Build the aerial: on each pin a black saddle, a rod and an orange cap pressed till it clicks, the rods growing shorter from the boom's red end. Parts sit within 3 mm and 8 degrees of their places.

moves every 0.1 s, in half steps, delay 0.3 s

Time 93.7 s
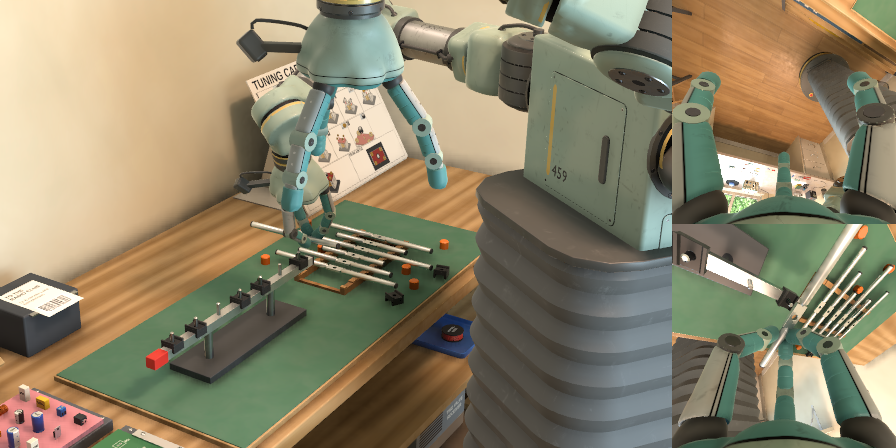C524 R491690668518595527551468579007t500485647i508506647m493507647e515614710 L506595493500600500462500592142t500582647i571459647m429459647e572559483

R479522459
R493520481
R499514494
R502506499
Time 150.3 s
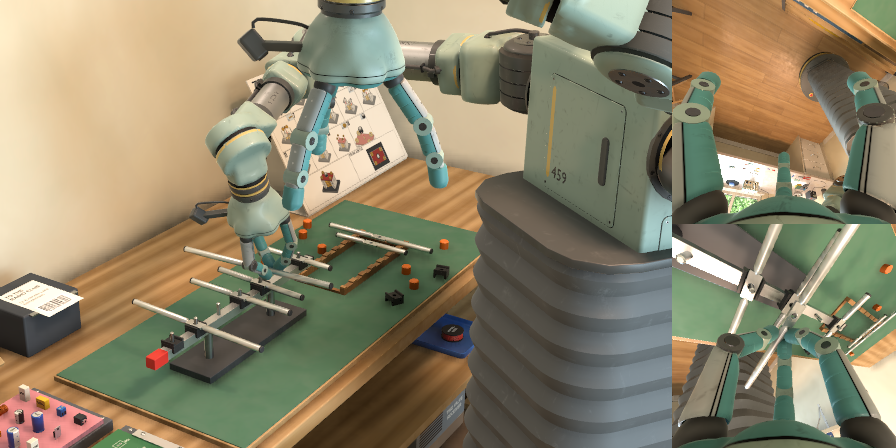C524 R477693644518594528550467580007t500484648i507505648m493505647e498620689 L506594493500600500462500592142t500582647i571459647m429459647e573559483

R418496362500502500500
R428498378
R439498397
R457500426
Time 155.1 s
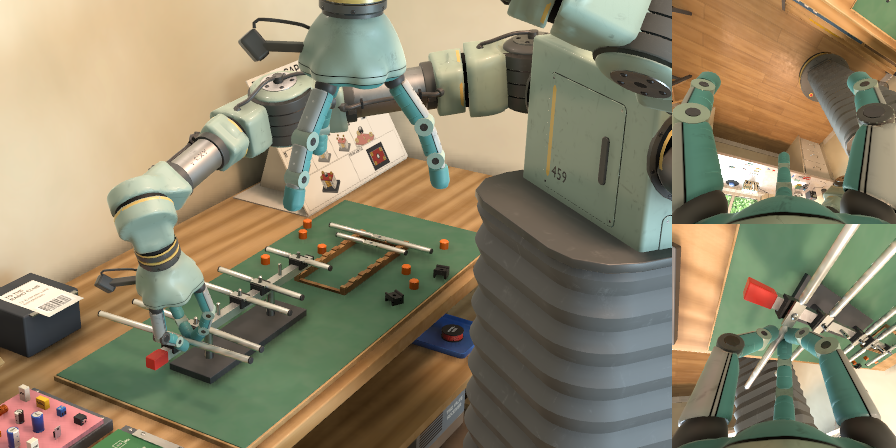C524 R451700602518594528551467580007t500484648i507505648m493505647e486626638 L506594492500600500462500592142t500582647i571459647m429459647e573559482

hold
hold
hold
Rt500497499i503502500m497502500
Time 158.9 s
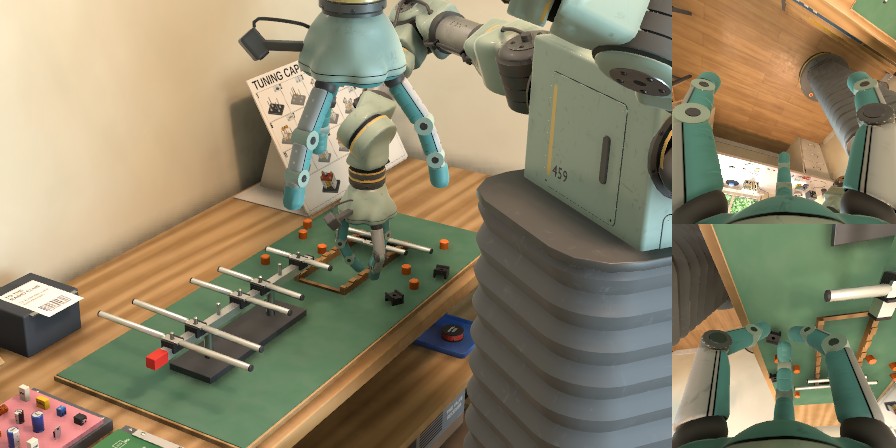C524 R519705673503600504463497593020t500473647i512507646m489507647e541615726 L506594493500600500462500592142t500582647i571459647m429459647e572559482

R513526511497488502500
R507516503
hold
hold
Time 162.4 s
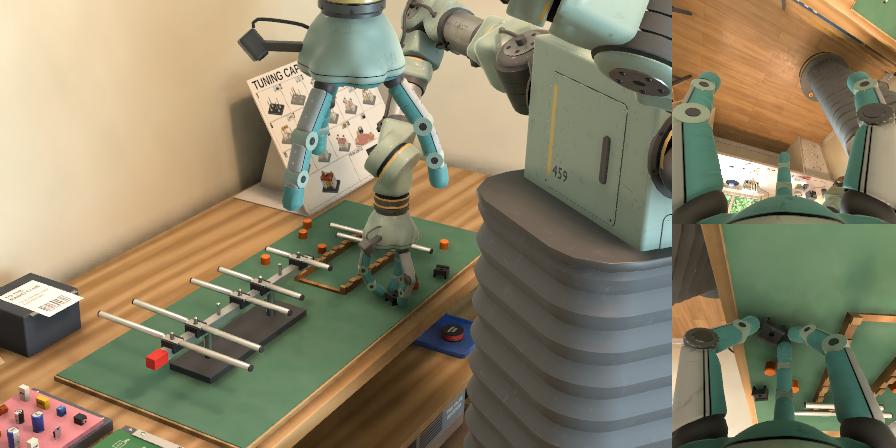C524 R527721680500600500448501586029t500460646i512507646m489507647e546613728 L506594493500600500462500592142t500582647i571459647m429459647e572559483

hold
Rt500506501i497498500m503497500
hold
Rt500506501i497498500m504497499
Rt500507500i497498500
Rt500508499
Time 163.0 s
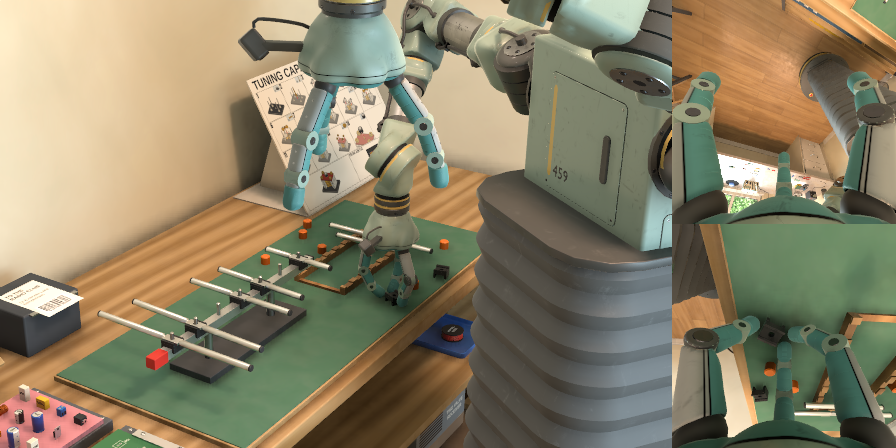C524 R527721680500600500448500586028t500461647i512507646m489507647e546614728 L506594493500600500462500592142t500582647i571459647m429459647e572559483

Rt500509499m503498499
Rt500509498i497497499m503497498
Rt500510498i497496500m504495498
Rt500511496i498495499m504493497
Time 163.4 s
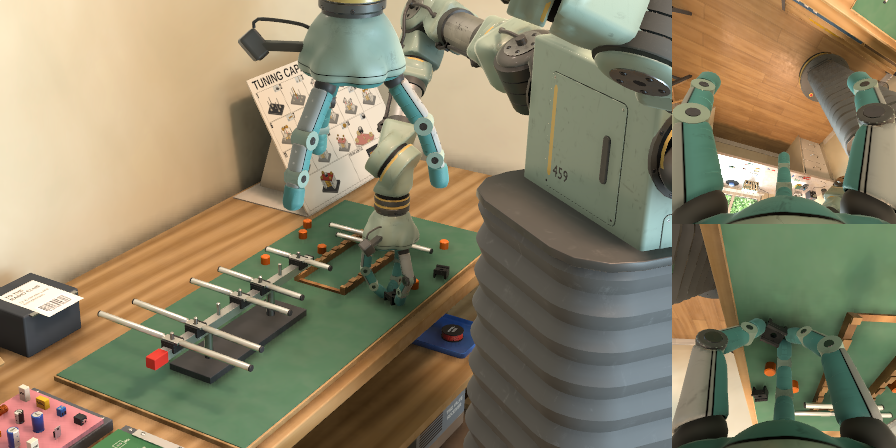C524 R527721680500600500448500586019t500468648i509506647m492505647e546614728 L506594493500600500462500592142t500582647i571459647m429459647e572559483

Rt500512496i497493499m503491497
Rt500513496i496492497
hold
hold
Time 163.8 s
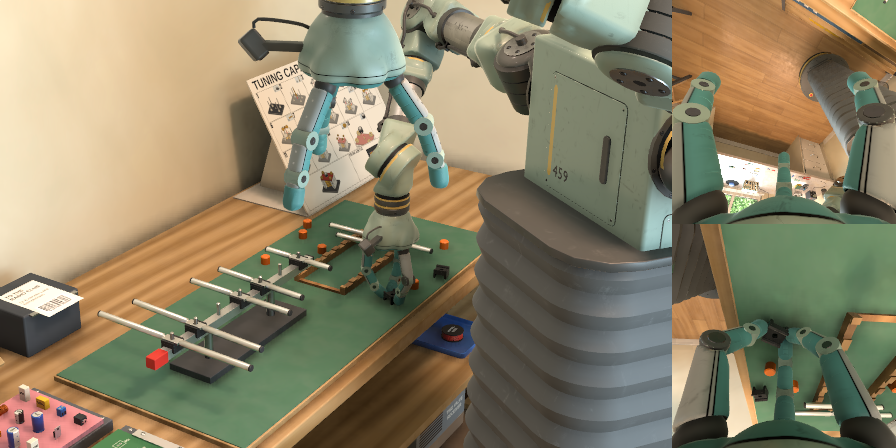C524 R527721680500600500448500586017t500471648i508506648m493506647e546614728 L506594493500600500462500592142t500582647i571459647m429459647e572559483

R501478497
R496454493e522488510
R479426480500496500500e524490509
R459408467500492500500
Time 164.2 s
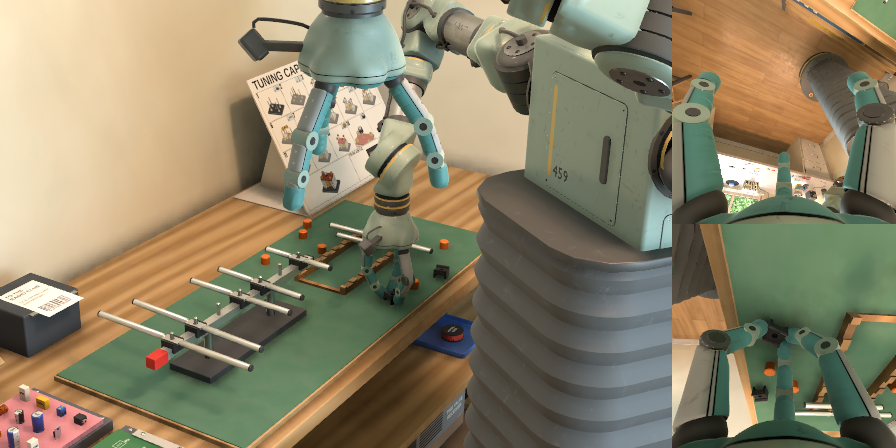C524 R527721680500600500448500586016t500471648i507506648m492506647e546613728 L506594493500600500462500592142t500582647i571459647m429459647e572559483

R435398451500486500500
R418396438500480500500
R401406427500478500500
R389422418500476500500
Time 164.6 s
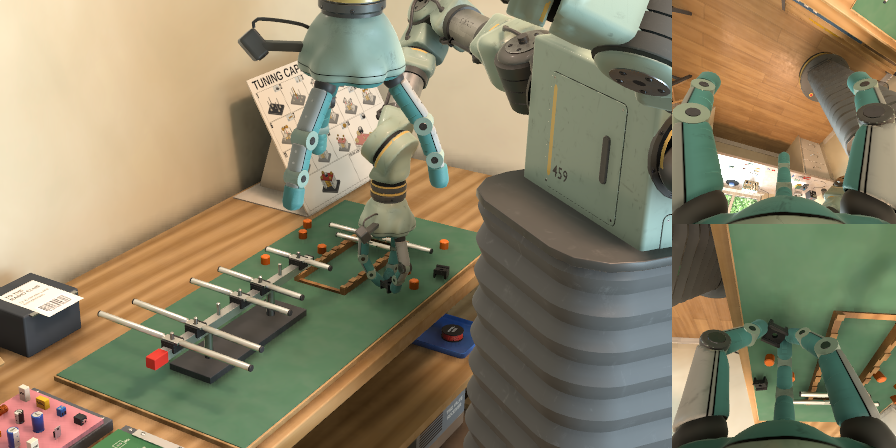C524 R524713679500600500448500585016t500471648i507506648m492506647e550612729 L506594493500600500462500592142t500582647i571459647m429459647e572559483

R381442413500476500500
R376458409500476500500
R373474407500478500500
R372484405500478500500e370520410
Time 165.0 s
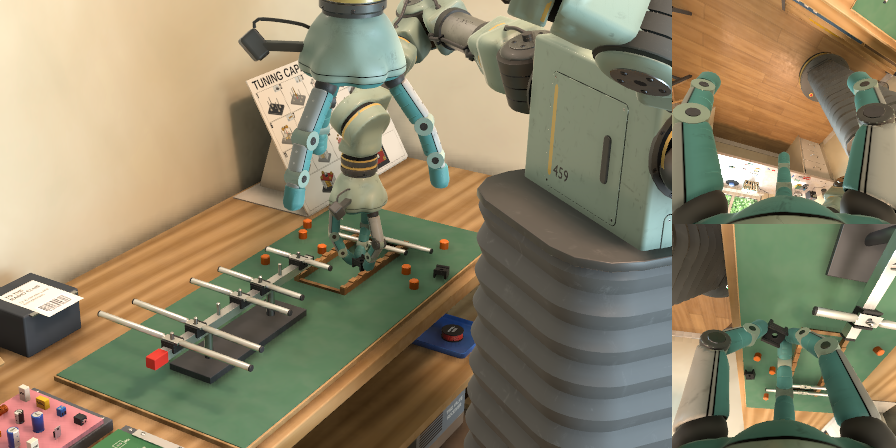C524 R512700670500600500440500580016t500471648i507506648m492506647e542614726 L506594493500600500462500592142t500582647i571459647m429459647e572559483

R369492404500478500500e374516401
R369494404500476500500e383510396
R369496404501476502500e390510389
R373496407501476502500e403514388
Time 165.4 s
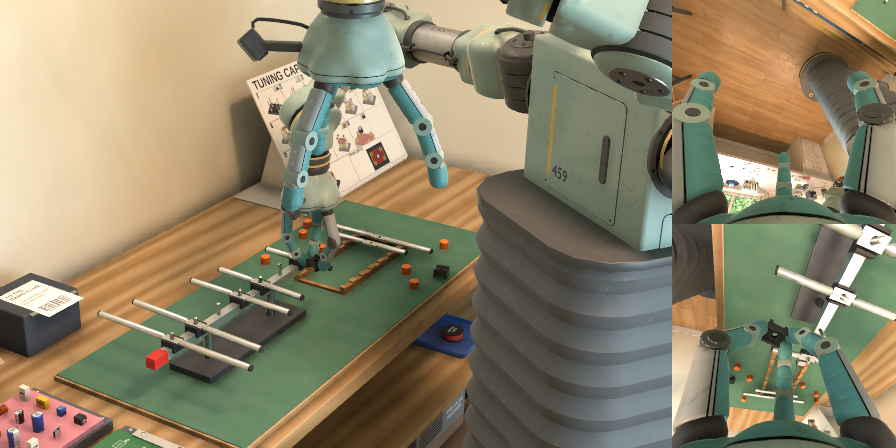C524 R491694656500600500430500571016t500471648i507506648m492506647e523618716 L506594493500600500462500592142t500582647i571459647m429459647e572559482

R386498417501480502500e415508392
R405498429499482503500e433508405
R431502448
R455504464499492503500
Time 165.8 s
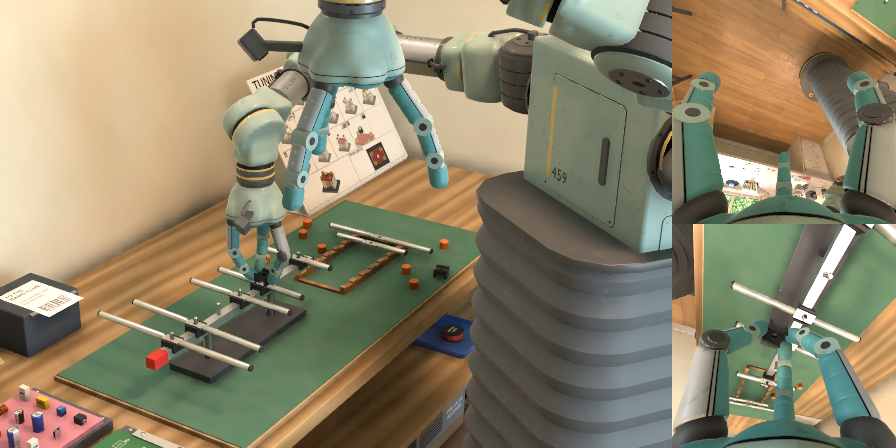C524 R471694641501600500422500562016t500471648i507506648m492506647e506620700 L506594493500600500462500592142t500582647i571459647m429459647e572559483

R476502480
R490504492500496500500
hold
hold
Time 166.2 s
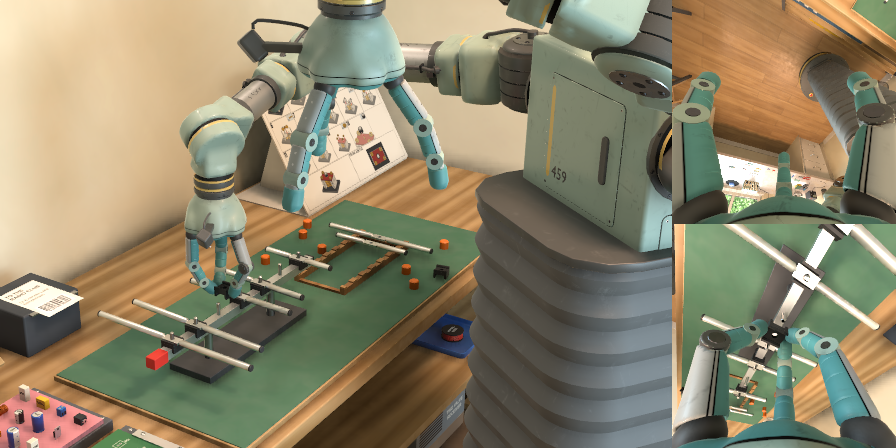C524 R459694633500600500417500556016t500471648i507506648m492506647e498621689 L506595492500600500462500592142t500582647i571459647m429459647e573559482

hold
hold
hold
hold
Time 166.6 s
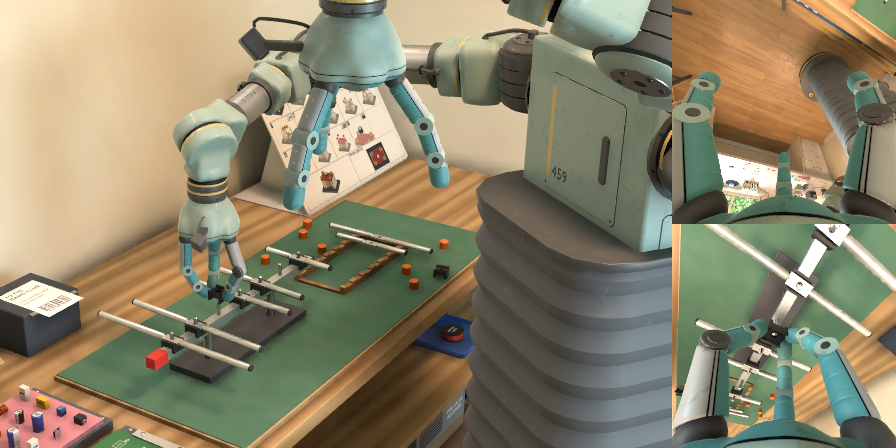C524 R456695631500600500416500555016t500471648i507506648m492506647e497621687 L506594493500600500462500592142t500582647i571459647m429459647e573559482

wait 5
R502498499
R502502499500496500500
R502506499
R502510499
R502512499
R503512498
R503512498
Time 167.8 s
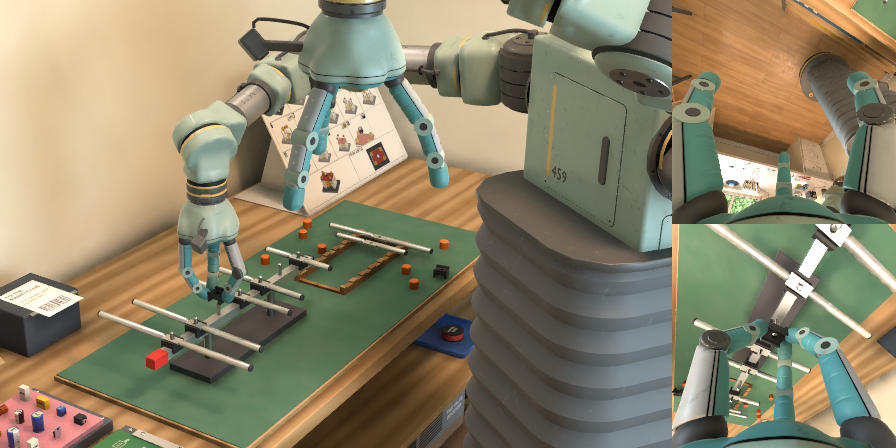C524 R456696631500600500415500553016t500471648i507506648m492506647e497621687 L506594493500600500462500592142t500582647i571459647m429459647e573559482

R504512500
R503512501
R503510501
R502510499
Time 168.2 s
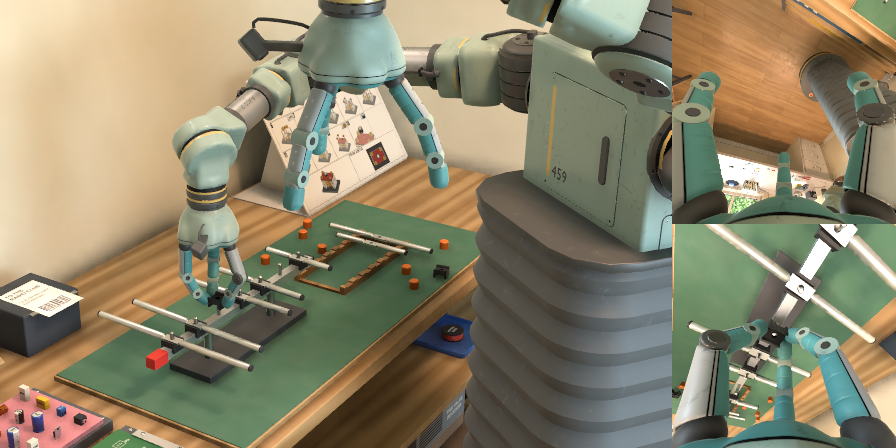C524 R456698631501600500415500553016t500471648i507506648m492506647e497622686 L506594493500600500462500592142t500582647i571459647m429459647e573559482

R502510499
R502512499
R504512500
R504512500
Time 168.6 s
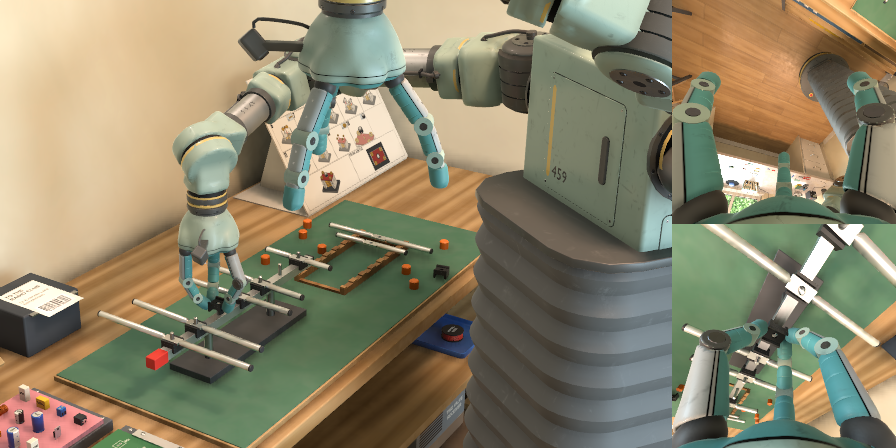C524 R456700631501600500415500553016t500471648i507506648m492506647e497623686 L506594493500600500462500592142t500582647i571459647m429459647e573559482

R504512500
R502510499
hold
hold
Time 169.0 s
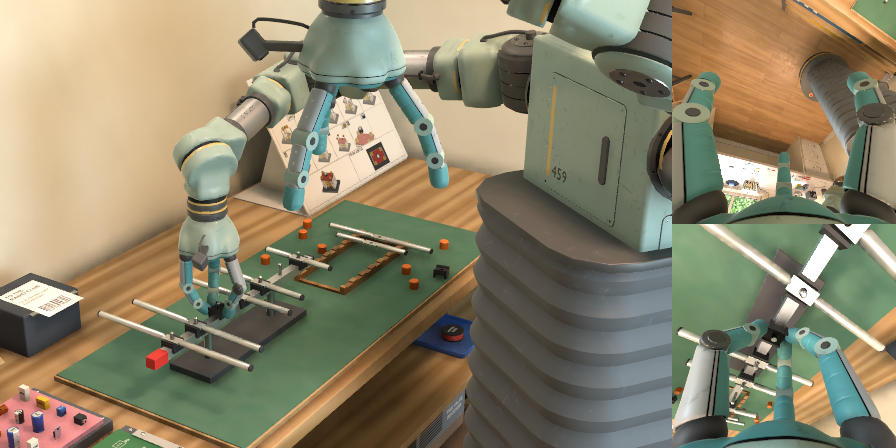C524 R456703631501600500415500553016t500471648i507506648m492506647e497625686 L506594493500600500462500592142t500582647i571459647m429459647e573559482

hold
Rt500493500i502501500m498501500
Rt500494499i504502500m496502500
Rt500496498
Rt500494499m497502500
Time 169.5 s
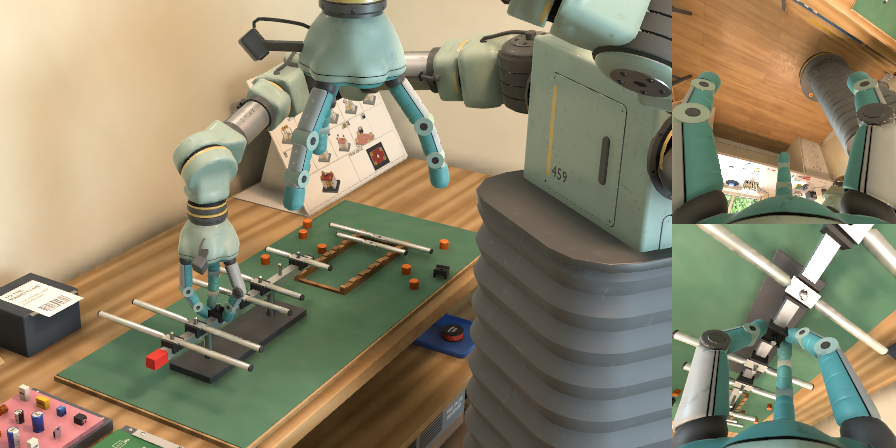C524 R456704631500600500415500553016t500471648i507506648m492505647e497625685 L506594493500600500462500592142t500582647i571459647m429459647e573559482

R504496500t500492500i501500500m499500500
Rt500494501
Rt500498500i500499499
Rt500501500
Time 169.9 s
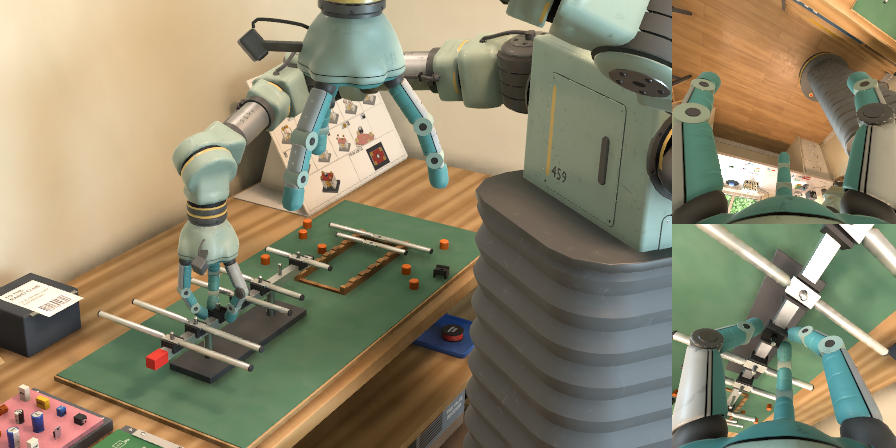C524 R456704631501600500415500553025t500465646i511507648m489507647e497626685 L506594493500600500462500592142t500582647i571459647m429459647e573559482

hold
hold
hold
R502486499
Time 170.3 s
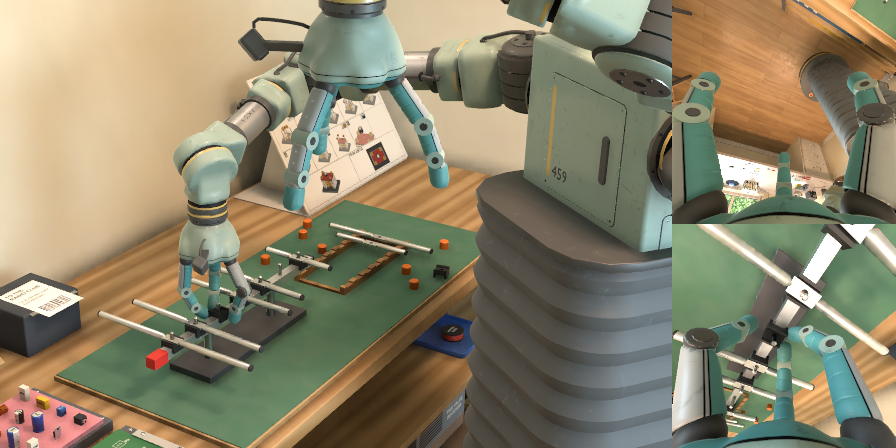C524 R456704631501600500415500553029t500459647i511507647m489507647e497625685 L506594493500600500462500592142t500582647i571459647m429459647e573559482

R503474501
R501454502
R504442502
R510436505501504502500i501500500
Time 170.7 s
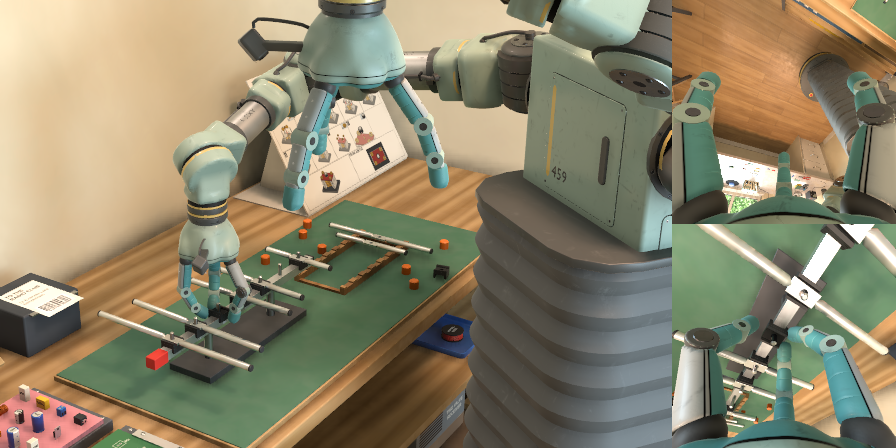C524 R456704631501600500415500553029t500460647i511507647m489507647e497625685 L506594493500600500462500592142t500582647i571459647m429459647e573559482

R522440513501512502500
R538456524501526502500
R552472536500538500500t500501500
R564486543500548500500
